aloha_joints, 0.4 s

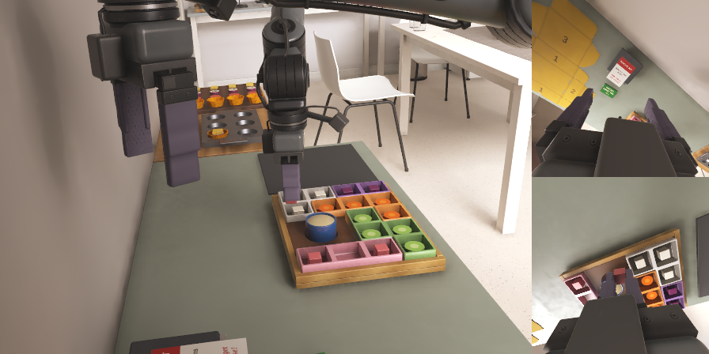R joints -17 31 -55 98 -7 -63 93, 122 -132 99, 0 0 -100, -45 -89 0, 20. L joints -1 13 -24 114 25 -108 13, 394 187 337, 5 4 -100, 22 -98 -3, 94. Torso joints 753. Base. Camera 462 658 517, -32 -86 -41, -93 37 -7
[-0.018, 0.219, -0.422, 1.991, 0.443, -1.886, 0.232, 1.00, -0.290, 0.544, -0.959, 1.707, -0.119, -1.095, 1.628, 0.21, 0.753, 0.000, 0.000, 0.000]

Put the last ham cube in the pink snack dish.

[-0.019, 0.219, -0.421, 1.992, 0.443, -1.886, 0.231, 1.00, -0.160, 0.382, -1.236, 1.592, 0.073, -1.180, 1.530, 0.20, 0.753, 0.000, 0.000, 0.000]
